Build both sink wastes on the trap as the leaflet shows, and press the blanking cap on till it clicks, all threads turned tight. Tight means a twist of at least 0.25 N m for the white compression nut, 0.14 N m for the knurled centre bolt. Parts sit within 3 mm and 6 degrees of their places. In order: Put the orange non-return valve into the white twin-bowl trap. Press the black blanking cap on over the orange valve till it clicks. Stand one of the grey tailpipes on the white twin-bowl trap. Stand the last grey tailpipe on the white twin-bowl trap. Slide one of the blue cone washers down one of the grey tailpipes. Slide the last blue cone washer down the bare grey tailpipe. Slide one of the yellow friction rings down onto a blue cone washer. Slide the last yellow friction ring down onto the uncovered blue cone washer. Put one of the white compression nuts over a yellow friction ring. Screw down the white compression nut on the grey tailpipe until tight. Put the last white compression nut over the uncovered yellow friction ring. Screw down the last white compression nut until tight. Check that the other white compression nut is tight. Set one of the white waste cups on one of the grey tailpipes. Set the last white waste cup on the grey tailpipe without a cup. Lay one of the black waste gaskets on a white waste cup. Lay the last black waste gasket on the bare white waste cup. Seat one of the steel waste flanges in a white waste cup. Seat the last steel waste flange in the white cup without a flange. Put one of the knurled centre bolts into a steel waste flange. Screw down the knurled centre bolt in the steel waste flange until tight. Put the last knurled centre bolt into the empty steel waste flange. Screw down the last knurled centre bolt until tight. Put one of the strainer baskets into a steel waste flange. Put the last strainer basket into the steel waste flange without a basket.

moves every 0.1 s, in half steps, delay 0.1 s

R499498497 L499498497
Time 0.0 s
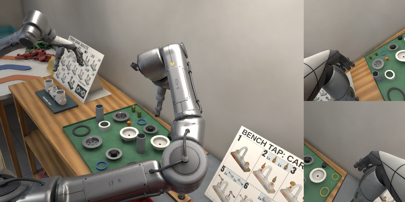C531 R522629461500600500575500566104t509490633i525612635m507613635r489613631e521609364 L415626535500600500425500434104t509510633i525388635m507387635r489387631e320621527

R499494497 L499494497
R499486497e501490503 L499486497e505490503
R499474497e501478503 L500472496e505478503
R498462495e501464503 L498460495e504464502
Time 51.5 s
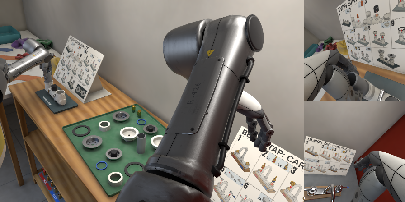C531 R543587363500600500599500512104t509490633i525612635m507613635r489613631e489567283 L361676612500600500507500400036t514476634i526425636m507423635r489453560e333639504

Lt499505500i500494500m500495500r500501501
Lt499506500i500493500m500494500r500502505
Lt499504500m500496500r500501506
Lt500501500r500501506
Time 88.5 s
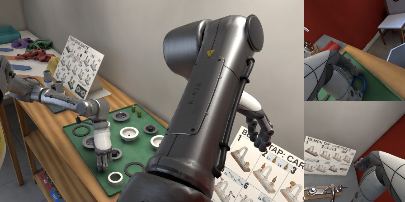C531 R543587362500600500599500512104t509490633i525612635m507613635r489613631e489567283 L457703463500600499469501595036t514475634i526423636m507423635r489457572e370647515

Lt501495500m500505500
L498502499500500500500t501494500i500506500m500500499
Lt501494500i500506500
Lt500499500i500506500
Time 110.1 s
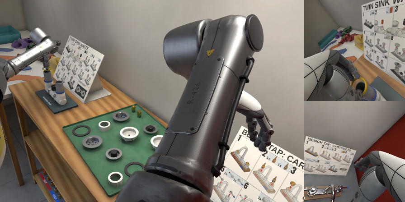C531 R543587363500600500599500512104t509490633i525612635m507613635r489613631e489567283 L361663613500600500541500409028t514474634i526433636m507428636r489454560e337634511

hold
hold
L497500496
L497502496
L496506498
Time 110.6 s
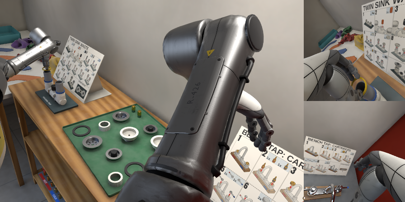C531 R543587363500600500599500512104t509490633i525612635m507613635r489613631e489567283 L361663613500600500541500409028t514474634i526433636m507428636r489454560e337634510

L496506498
L497508496
L497508496
L499508497
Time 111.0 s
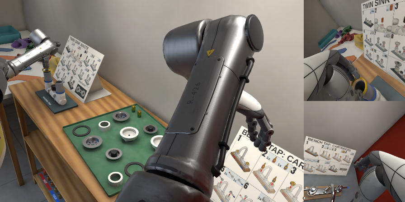C531 R543587363500600500599500512104t509490633i525612635m507613635r489613631e489567283 L360664613500600500541500409028t514474634i526433636m507428636r489454560e337635510

L499508497
L499508497
L498510499
L496506498
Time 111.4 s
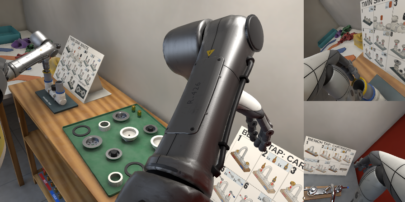C531 R543587363500600500599500512104t509490633i525612635m507613635r489613631e489567283 L361667613500600500541500409028t514474634i526433636m507428636r489454560e337636509

L497502496
hold
hold
hold
Lt501491498i499503499m500504498
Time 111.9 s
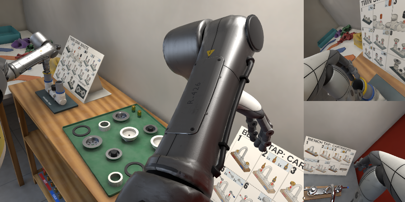C531 R543587363500600500599500512104t509490633i525612635m507613635r489613631e489567283 L360668613500600500541500409028t514474634i526433636m507428636r489454560e337637509

Lt500497499i500496500m500498499r500502504
Lt499504500i500488500m500492500r500501506
Lt499507500i500486500m500491500r500503508
Lt499508500i500489500m500492500r500502507
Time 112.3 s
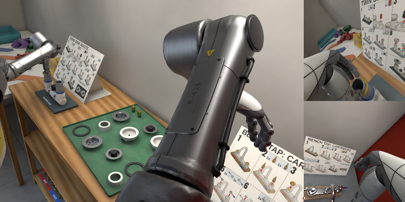C531 R543587363500600500599500512104t509490633i525612635m507613635r489613631e489567283 L361668613500600500541500409035t514475634i526425636m507423635r489455565e337637509

Lt499507500r500501505
Lm500499500
Lt500502500
Lt500499500
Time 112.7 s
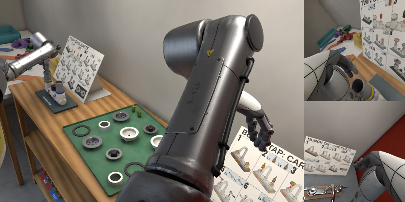C531 R543587363500600500599500512104t509490633i525612635m507613635r489613631e489567283 L360668613500600500541500409050t513483634i526418636m507417635r489457571e337637509

Lt500498500
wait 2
L498484499
L501472498500502500500t500499500i500502500m500502500
L521460495500508500500t501495500i500505500m500505500
L542456494500514500500i500505500m500505500
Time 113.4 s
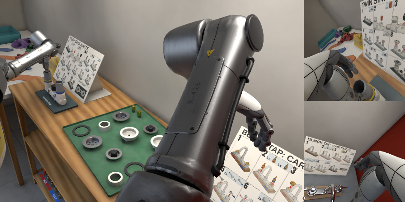C531 R543587363500600500599500512104t509490633i525612635m507613635r489613631e489567283 L361666613500600500540500409047t513481634i526418636m507418635r489457571e337636510

L566454493500522500500
L585456490500530500500t500498500i500502500e514482519
L599456486500534500500t500492499i499505499m500504499r500500498e516480520
L601460482500536500500t500499500i500500499m499500500r500500501
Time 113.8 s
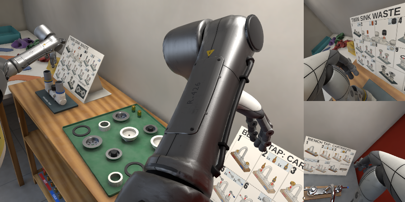C531 R543587363500600500599500512104t509490633i525612635m507613635r489613631e489567283 L374657612499600501526501403038t514477634i526423636m507423635r489457571e339633513

L601460478501538498500i500499500m500499500r500500501
L602460476499538497500r500500501
L601460473499538497500
L600460471499538497500
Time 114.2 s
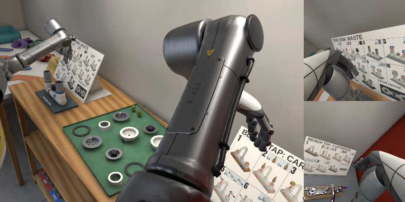C531 R543587363500600500599500512104t509490633i525612635m507613635r489613631e489567283 L395649608499600501500501400036t514475634i525423635m507423635r489457572e344630517

L598460467500536500500
L597460464498536499500e530472524
L595460463499538497500
L592460461499538497500
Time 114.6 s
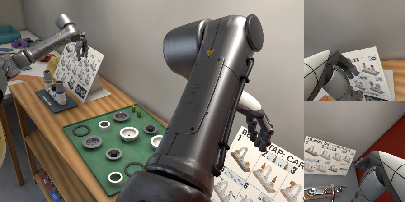C531 R543587363500600500599500512104t509490633i525612635m507613635r489613631e489567283 L417641602499600501473500404037t514475634i526423635m507423635r489457572e350625522

L591462459499538497500
L592464457499538497500
L591474454501536498500
L588484452501536498500
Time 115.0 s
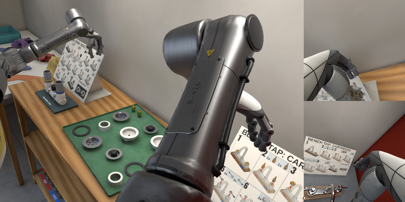C531 R543587363500600500599500512104t509490633i525612635m507613635r489613631e489567283 L437634594500600501448500415037t514475634i526423635m507423635r489457572e357620526

L586494451499538497500
L584506450498538499500
L583516448498538499500
L583526448499538497500
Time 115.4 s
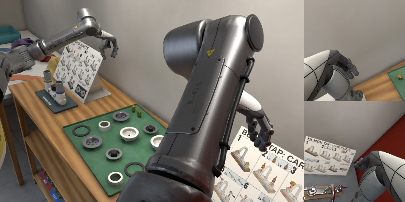C531 R543587363500600500599500512104t509490633i525612635m507613635r489613631e489566283 L455633585500600501427500431037t514475634i526423635m507423635r489457572e365618529

L583534445499536497500
L581538444499536497500
L578538440499538497500
L577538439499538497500
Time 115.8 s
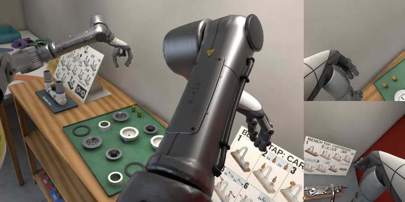C531 R543587363500600500599500512104t509490633i525612635m507613635r489613631e489566283 L473640574499600501412500453037t514476634i526423635m507423635r489457572e374619530

L577540439499536497500
L576540437499536497500
L575540434499538497500
L572538435499538497500
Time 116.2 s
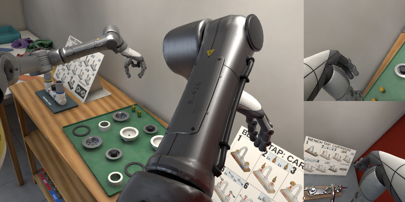C531 R543587363500600500599500512104t509490633i525612635m507613635r489613631e488566283 L489649561500600500402500478037t514476634i526423635m507423635r489457572e385622529

L571538432499538497500
L571538429499536497500
L569540428499536497500
L568538426501536498500
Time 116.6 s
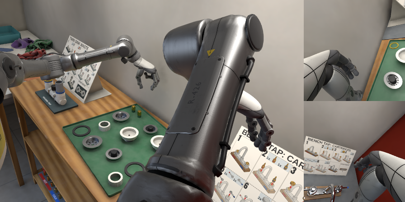C531 R543587363500600500599500512104t509490633i525612635m507613635r489613631e488566283 L505657548500600500400500505037t514476634i526423635m507423635r489457572e397626527

L565538426501536498500
L565538424500538500500
L564538421498538499500
L560536419499536497500
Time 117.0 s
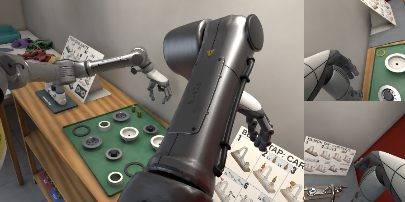C531 R543587363500600500599500512104t509490633i525612635m507613635r489613631e488566283 L519666533500600500405500532037t514476634i526423635m507423635r489457572e412629522

L559536418501536498500
L557536417501536498500
L554538413500536500500
L551538411500536500500
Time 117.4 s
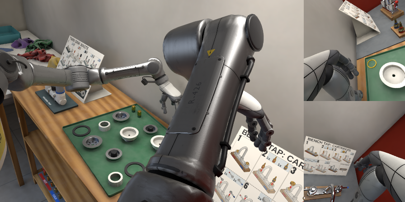C531 R543587363500600500599500512104t509490633i525612635m507613635r489613631e488566283 L532675516501600499417501556037t514476634i526423635m507423635r489457572e428632513

L548536412501536498500
L544536415501534498500
L537532424500528500500
L529528438500524500500
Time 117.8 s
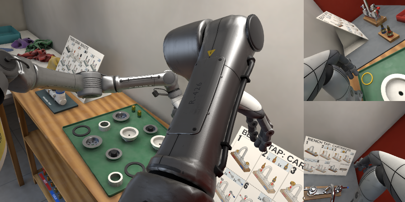C531 R543587363500600500599500512104t509490633i525612635m507613635r489613631e488566283 L543684498500600499435501576037t514476634i526423635m507423635r489457572e443632502

L515526460500516500500
L504524480
L499514493501502498500
hold
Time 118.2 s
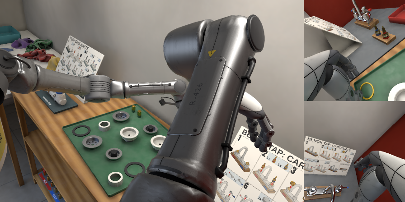C531 R543587362500600500599500512104t509490633i525612635m507613635r489613631e488566283 L548690489500600499445501583037t514476634i526423635m507423635r489457572e451632494

hold
hold
hold
Le508482507
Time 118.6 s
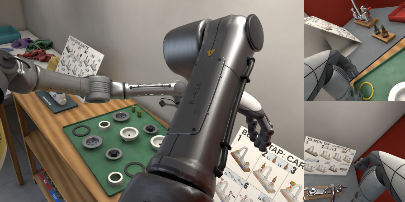C531 R543587362500600500599500512104t509490633i525612635m507613635r489613631e488566283 L548691489501600499445501584037t514476634i526423635m507423635r489457572e452632494

Le507468517
Le507460520
Le512458516
L496496498e514456512
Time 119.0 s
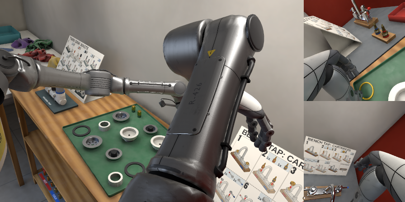C531 R543587363500600500599500512104t509490633i525612635m507613635r489613631e488566283 L548691489500600500445501584037t514476634i525423635m507423635r489457572e451627498

Le516456509
Le516462504
hold
hold
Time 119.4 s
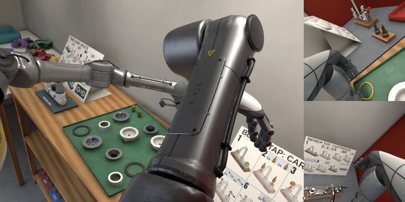C531 R543587362500600500599500512104t509490633i525612635m507613635r489613631e488566283 L548691489500600500445501584037t514476634i525423635m507423635r489457572e452619502

hold
L496498498500490500500
L496498498500480500500
L496498500498474499500
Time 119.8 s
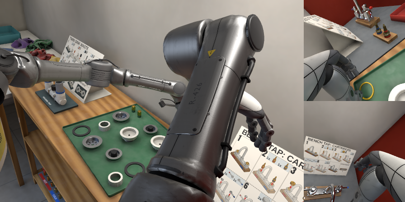C531 R543587362500600500599500512104t509490633i525612635m507613635r489613631e488566283 L548691489500600500441501581037t514476634i525423635m507423635r489457572e452618503

L496496498498472499500
L496498500500468500500
L496498498500466500500e484492516
L498496499500464500500
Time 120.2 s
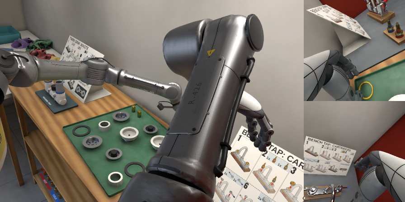C531 R543587363500600500599500512104t509490633i525612635m507613635r489613631e488566283 L548691490500600499425501566037t514476634i525423635m507423635r489457572e446618508

L496496498501464498500
L496498498501464498500
L496498498500464500500
L497498496498464499500
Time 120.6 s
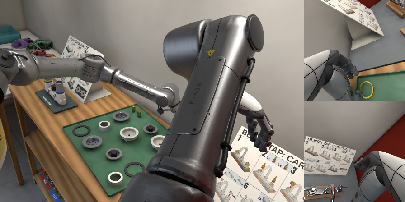C531 R543587362500600500599500512104t509490633i525612635m507613635r489613631e488566283 L548691490500600500410500544037t514476634i525423635m507423635r489457572e442616512

L497498496501462498500
L496498498501462498500
L496498498500462500500
L498498499500464500500
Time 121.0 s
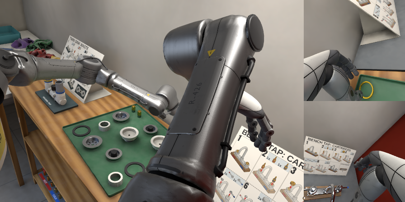C531 R543587363500600500599500512104t509490633i525612635m507613635r489613631e488566283 L548691490501600500402501519037t514476634i525423635m507423635r489457572e438619513

L498498499501464498500
L499498497501464498500
L498498499501462498500
L496498498500462500500
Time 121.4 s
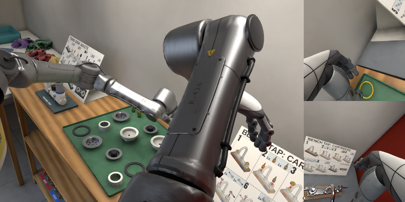C531 R543587363500600500599500512104t509490633i525612635m507613635r489613631e489566283 L548690490501600500400501492037t514476634i525423635m507423635r489457572e437625512

L496500498500464500500
L499498497500464500500e516516479
L499498497502464501500
L498498499502464501500
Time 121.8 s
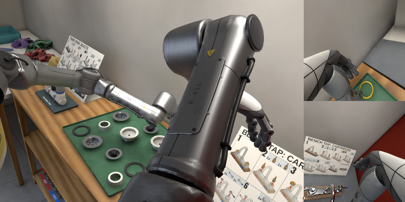C531 R543587362500600500599500512104t509490633i525612635m507613635r489613631e488566283 L548691490501600499406501465037t514476634i525423635m507423635r489457572e438629509

L496498498500464500500
L496498498500462500500
L498498499502462501500
L498498499502464501500
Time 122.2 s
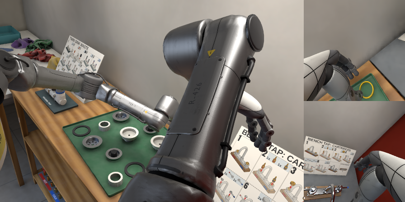C531 R543587362500600500599500512104t509490633i525612635m507613635r489613631e488566283 L548691490501600499419501441037t514476634i525423635m507423635r489457572e440633504

L499498497502464501500
L498498499502464501500
L498498499502464501500
L498498499502464501500e533502465
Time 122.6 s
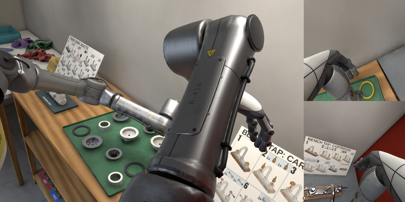C531 R543587362500600500599500512104t509490633i525612635m507613635r489613631e488566283 L548691490501600500437501422037t514476634i525423635m507423635r489457572e445636498

L498498499500464500500
L498496499500464500500
L498498499502464501500
L498498499502462501500
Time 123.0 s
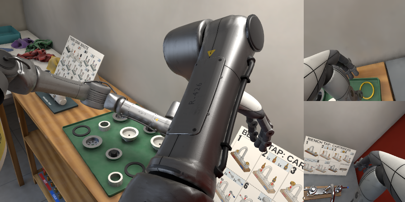C531 R543587362500600500599500512104t509490633i525612635m507613635r489613631e488566283 L548691490501600500460500408037t514476634i525423635m507423635r489457572e450637492

L498498499502462501500
L498496499500464500500
L496498498500464500500
L498498499502464501500
